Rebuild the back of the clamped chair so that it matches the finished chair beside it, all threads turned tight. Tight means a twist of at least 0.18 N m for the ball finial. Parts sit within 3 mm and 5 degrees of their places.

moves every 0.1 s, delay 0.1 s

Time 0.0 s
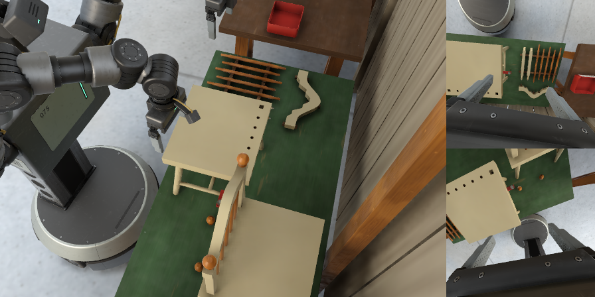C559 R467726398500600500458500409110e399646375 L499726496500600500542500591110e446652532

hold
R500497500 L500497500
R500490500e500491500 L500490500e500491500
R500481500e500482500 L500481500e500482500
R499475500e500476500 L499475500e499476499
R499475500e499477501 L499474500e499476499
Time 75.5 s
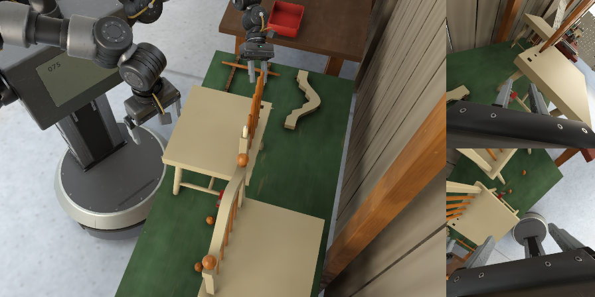C559 R461714394500600500425500434110e389633400 L532778483507550414408469474034e500692574

L500526540515488508500
L500526541515488508500
L501525542516488508500
L499525541516488508500
L499525541515488508500
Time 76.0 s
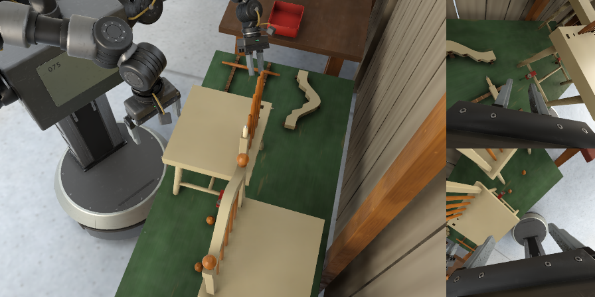C559 R461714394500600500425500434110e389633400 L532791503515572432421467448034e497686574

L499526542515488509500
L499525542515488509500
L498525542516488508500
L498525542516488508500
L498524542515488508500
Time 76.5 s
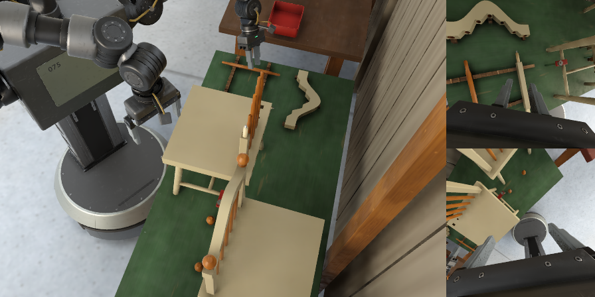C559 R461714394500600500425500434110e389633400 L531803524515589456439473425034e499684572

L498524542515488508500
L498525542516488508500
L498526539515488508500
L497530535515488508500
L497533528514489508500
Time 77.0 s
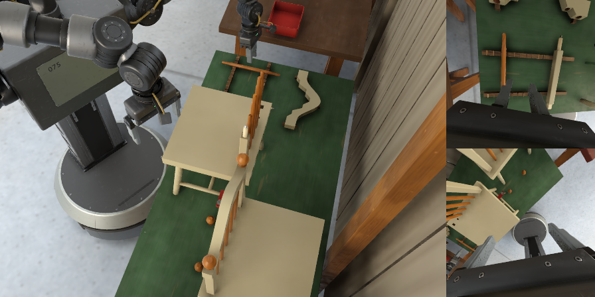C559 R461714394500600500425500434110e389633400 L530816545508598483459488410034e504689569

L498532518511492506500
L499526508507495504500
L499515503504498501500
L499505500502499500500
hold
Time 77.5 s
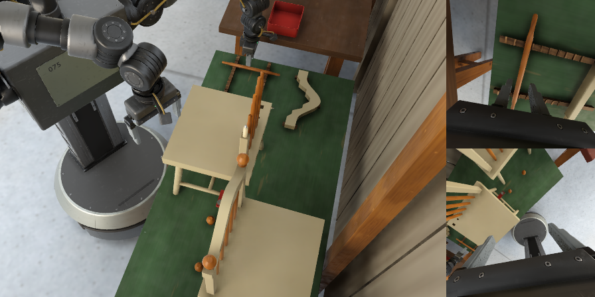C559 R461714394500600500425500434110e389633400 L530829553500600499471499404034e509702567

L500499500
hold
L501507500
L500517500
L500525500
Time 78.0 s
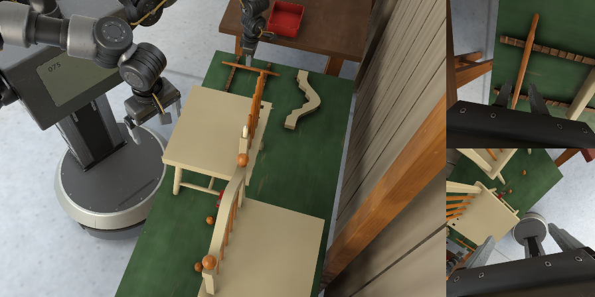C559 R461714394500600500425500434110e389633400 L530830553500600500472500404034e509703567

L500527500
L500524499
L500518500
L500511500
hold
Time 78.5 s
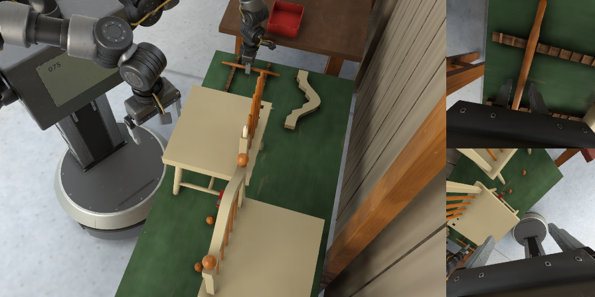C559 R461714394500600500425500434110e389633400 L530843553500600500472500404034e512714566

hold
L500499500500500500466
hold
hold
hold
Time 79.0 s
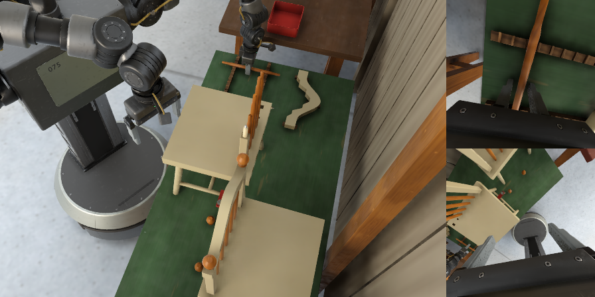C559 R461714394500600500425500434110e389633400 L530843553500600500472500404024e512714566

hold
hold
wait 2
L500484499499501499500
L500467497497503498500
L501455491492506496500
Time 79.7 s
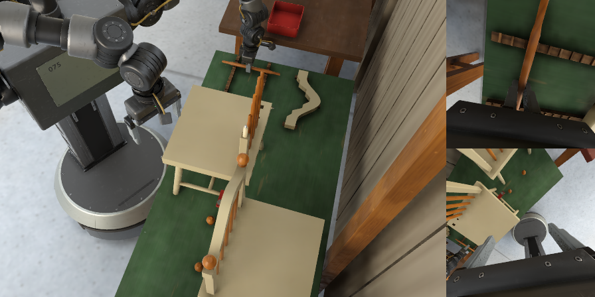C559 R461714394500600500425500434110e389633400 L530839553501600499471500404013e511713566

L501453483488510494500e486454507
L501455476485512493500e484458507
L502458470484512492500e484464506
L502460465484512492500e485470505
L501461463485512492500e485475505
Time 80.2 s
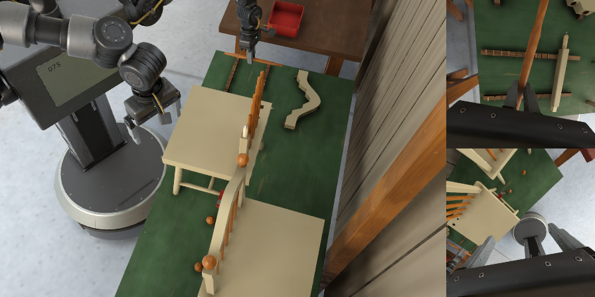C559 R461714394500600500425500434110e389633400 L531817543510597477454484413013e505692569

L501461463485512492500
L501461464485512492500
L501461464485512492500
L501460463484512492500
L500460463484512492500
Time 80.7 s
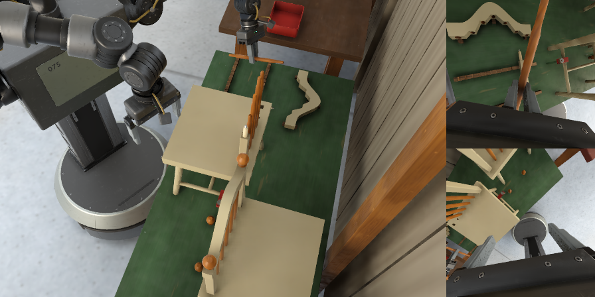C559 R461714394500600500425500434110e389633400 L531798524515586451434472430013e498681571

L500460463484512492500
L500461464485512492500
L500460464485512492500
L499460464485512492500
L499461463485512492500
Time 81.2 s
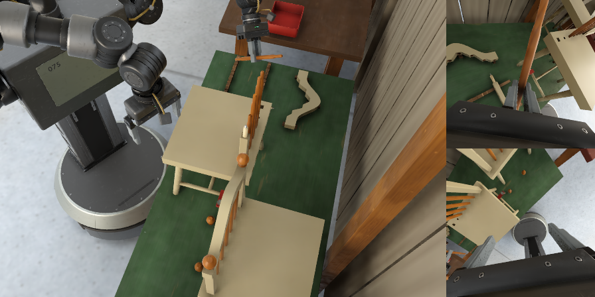C559 R461714394500600500425500434110e389633400 L531778506513568428418467454013e492676574

L499462461485512492500
L499465461485512492500
L499466459484512492500
L499468458485512492500
L498469457485512492500
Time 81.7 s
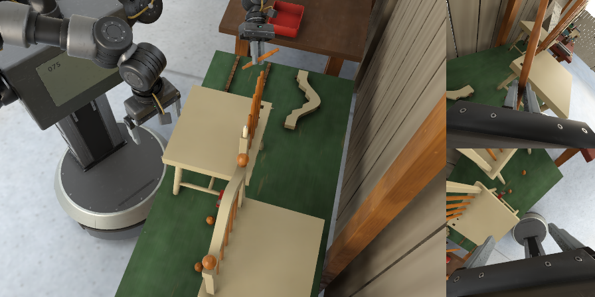C559 R461714394500600500425500434110e389633400 L530758484503543410406472483013e492681575

L498472456485512492500
L498474455485512492500
L498476454485512492500
L498478453485512492500
L498481453485511492500
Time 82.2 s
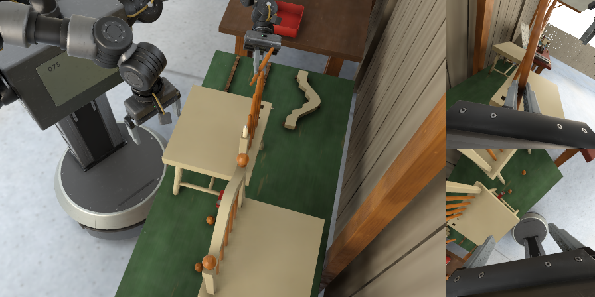C559 R461714394500600500425500434110e389633400 L529747464489522403402482507013e500692573

L498485452485511492500
L497490454485511493500
L498499464488509494500
L499507477492506496500
L499508489
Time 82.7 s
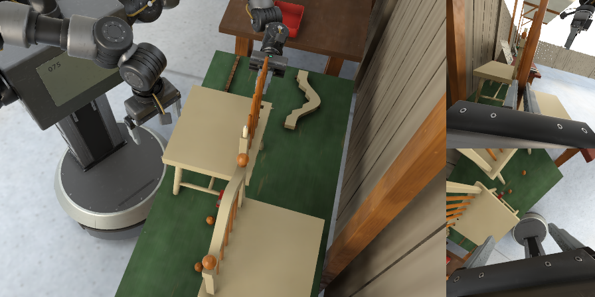C559 R461714393500600500425500434110e389633400 L529742443473502404404498527013e513713564

hold
hold
hold
hold
L500501500
L500503501
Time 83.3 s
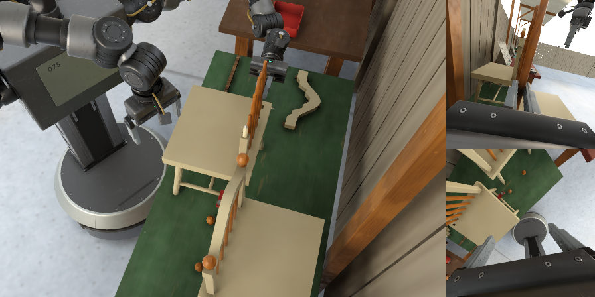C559 R461714394500600500425500434110e389633400 L528744441472500404404500528013e515717561

L500505501
L501506501499501500500
L501506500
L500506500
L499506500
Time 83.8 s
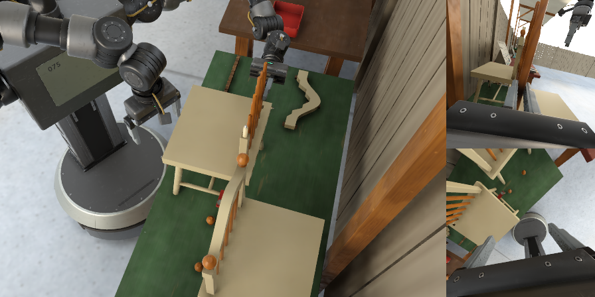C559 R461714394500600500425500434110e389633400 L529746442471500404404500529013e516719560

L499506500
L500506500
L500506500
L500506500
L499506500
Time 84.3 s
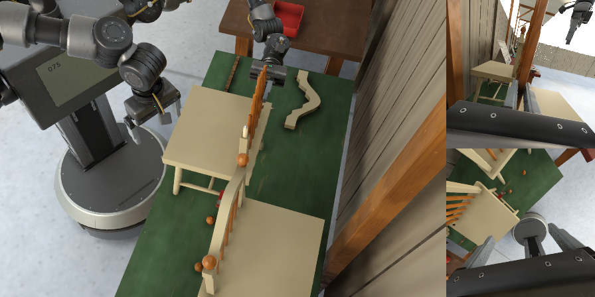C559 R461714394500600500425500434110e389633400 L529750442471499404404500529013e516720560

L499506500
L500506500
L500506500
L500505500
hold
